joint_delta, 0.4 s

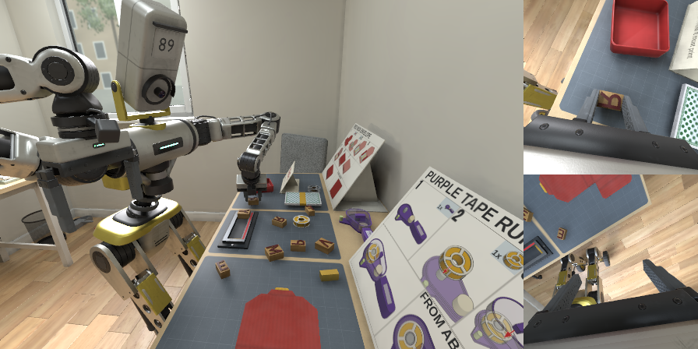R joints 13 117 17 128 -51 95 -139, 263 -309 261, 0 0 -100, 0 -100 0, 110. L joints 94 49 -115 134 -93 101 -159, 252 256 27, -21 46 -87, 91 41 0, 41. Torso joints 337. Base. Camera 658 -536 437, -39 86 -33, 91 40 -4

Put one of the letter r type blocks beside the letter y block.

R500500500499500500499500 L547482542507579530507489
